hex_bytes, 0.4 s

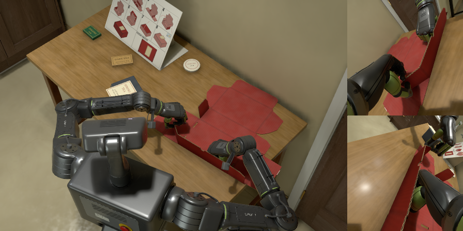R 153 1501 893, 4 100 -1, -81 4 58, 4, tips 17 19 106, 19 32 83, 6 43 74, -10 40 66, -22 39 60. L 8 1446 1038, 21 98 3, -97 21 -15, 6, tips 16 -17 106, 19 -32 87, 6 -44 74, -10 -40 66, -21 -39 60. Base. Camera 1497, -1 80 60, 100 1 0

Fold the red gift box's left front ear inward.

7FB7FE803800800800F088008008008008008008008008008008008008008008008BA65A8835837FD806F108008008007FD817773800800800800800800800800800800800800
